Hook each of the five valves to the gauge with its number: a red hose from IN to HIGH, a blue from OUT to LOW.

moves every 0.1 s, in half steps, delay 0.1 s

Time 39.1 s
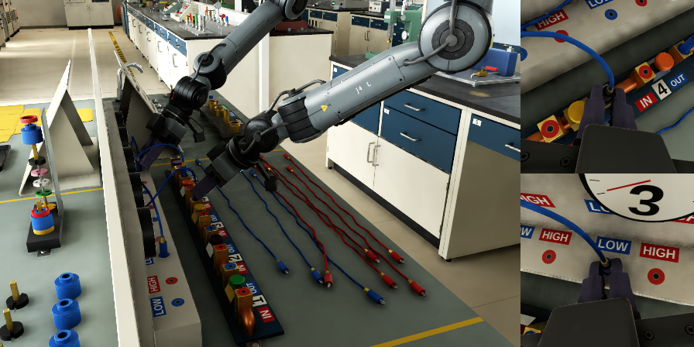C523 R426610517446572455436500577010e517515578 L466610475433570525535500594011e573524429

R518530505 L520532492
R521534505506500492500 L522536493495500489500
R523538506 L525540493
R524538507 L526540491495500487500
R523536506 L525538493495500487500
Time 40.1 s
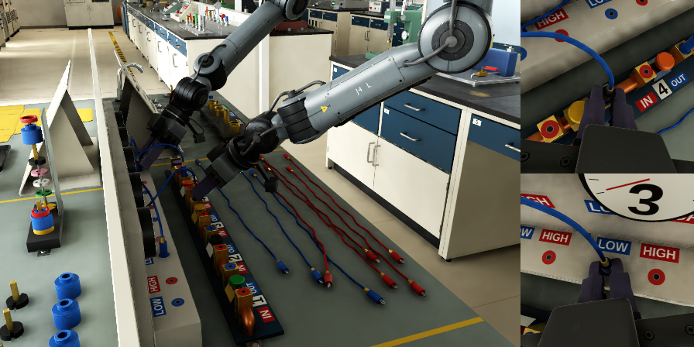C523 R426610517445571455436500577011e517516578 L466610475433570525535500594011e573524429

hold
hold
R497494498499500502521 L499494502502500501521
hold
hold
hold
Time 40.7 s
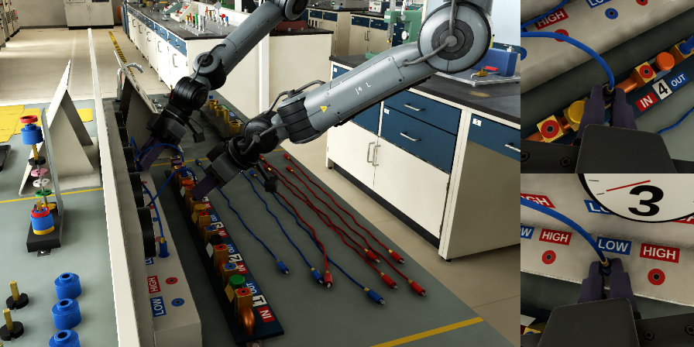C523 R426610517446571455436500577011e516516578 L466610475434571525535500594011e572524429

hold
R502502504
hold
hold
hold
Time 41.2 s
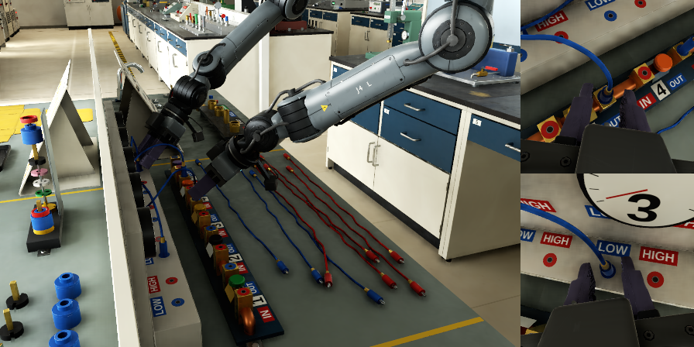C523 R425609517445571455436500577032e516515578 L466609476433570525535500594032e573524429

Le506500516
Le512500528
R503498502 L503498499e515498525
R508490506 L509490497e520498509
R515480513 L517482492
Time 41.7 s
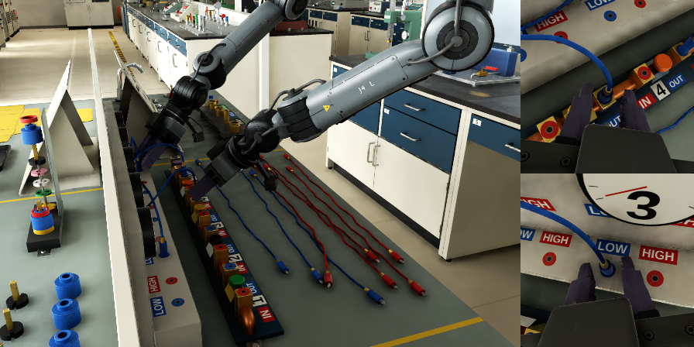C523 R425609517445571455436500577032e517516579 L466609476433570525535499594032e575524433

R529470522506498499500 L530474489495502497500
R537462528511494498500 L533468491493504493500
R540458530517490497500 L529470493488506489500
R540458530521486495500 L522476496484508484500
R538462529526484494500 L514484500482512480500
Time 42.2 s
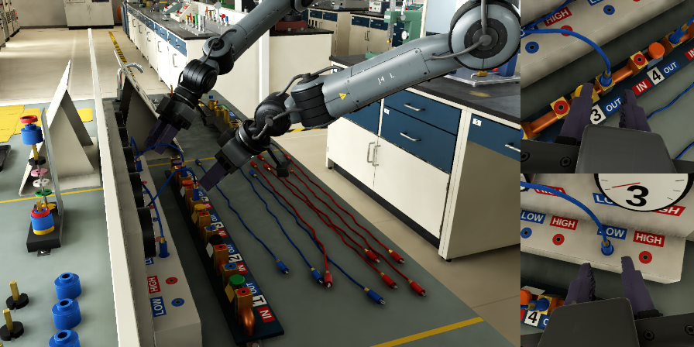C523 R434599524449576459432494573032e524508593 L474601473439576522539504592032e584523430

R537468528529482493500 L509490501479512478500
R535472527532480493500e480464540 L507492500479512478500
R533476530532480493500e476466535 L512492501479512478500
R527482535530480492500e479472527 L514494490479512478500e463504480
R524490543530480492500 L517498482477512477500
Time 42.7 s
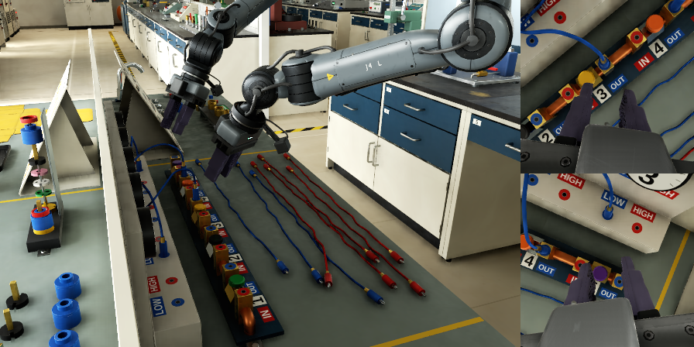C523 R443592531459587473421481558032e521500602 L477598473456589513549512586032e579523429

R518496548532482493500 L520502475477512477500
R515500552532482493500 L523502474479514478500
R514504551530480492500 L522504471479514478500
R513506548530480492500 L521504469479512478500
R511508544532482493500 L523506470479512478500
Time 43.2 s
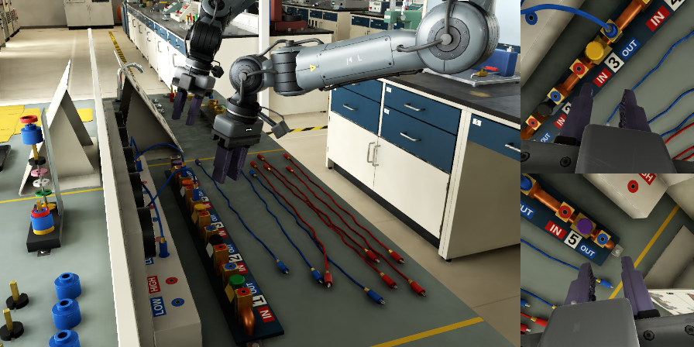C523 R449590544469595493410474536032e515495606 L482599467476597498563517576032e570524423

R511512537532482493500 L528508466477512477500
R510518528532480493500 L529510462477512477500
R504520522532480493500 L530512460480512476500
R505522518532482493500 L533514459480512476500
R504524515532482493500 L534514458477512477500
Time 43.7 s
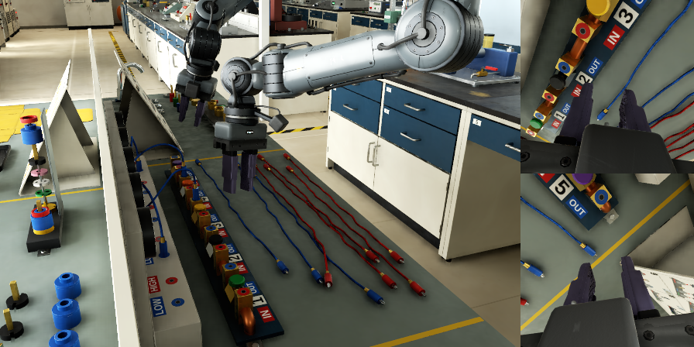C523 R451594554475595517404473510032e510497603 L490601457496598479574517565032e562523418

R504524515532482493500 L534514458477512477500
R504524515530482492500 L533512459479512478500
R506524516532480493500 L533514459479512478500
R506524516532480493500 L531514458479512478500
R503524517532482493500 L533514459480512476500
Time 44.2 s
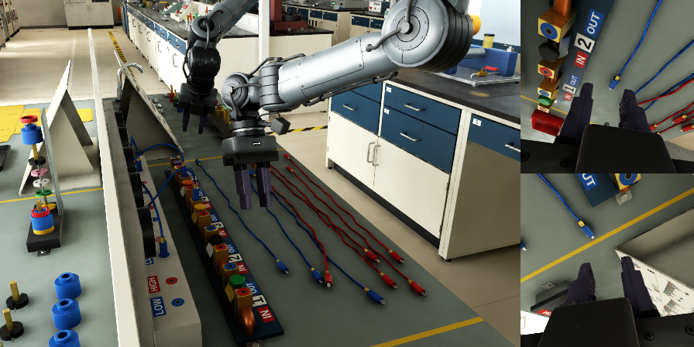C523 R453602558476587543403482483032e502502594 L500605444514589456585512551032e556521415

R504526515530482492500 L533514459479512478500
R506526516529482493500 L533516459479512478500
R507528515528484495500 L529518464480512479500
R504536512523486494500 L524528473484510484500
R503544507516490494500 L516538480489506488500
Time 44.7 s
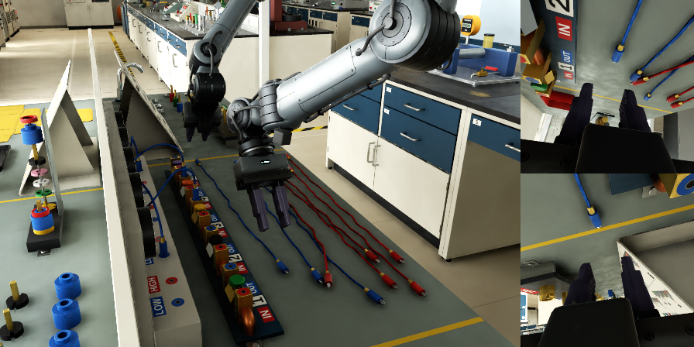C523 R454608562473575560406495465032e496505586 L507609435524576439592503540032e552521416

R502548504508494498500 L511544488493504493500
R501544503504496501500 L503542495
R499532502 L501532498
R499518497 L500520500
R501508498
